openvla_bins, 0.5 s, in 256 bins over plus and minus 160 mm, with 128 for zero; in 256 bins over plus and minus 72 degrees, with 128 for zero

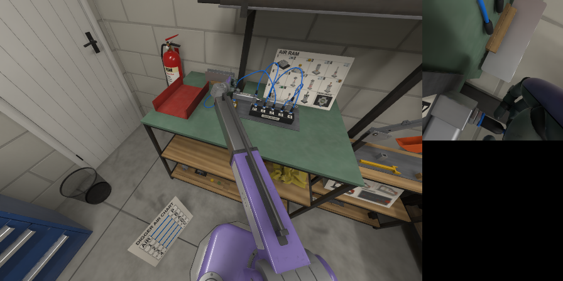R 181 -357 946, 91 -3 41, -30 -75 60, 10, tips 17 27 104, 17 68 105, 6 36 84, -8 30 76, -18 32 68. Base. Head 20 50. Camera 1396, 0 -64 -77

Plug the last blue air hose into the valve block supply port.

120 128 124 128 128 128 25 128 128 128 128 128 128 128 128 129 128 129 130 128 128 130 128 128 128 128 128
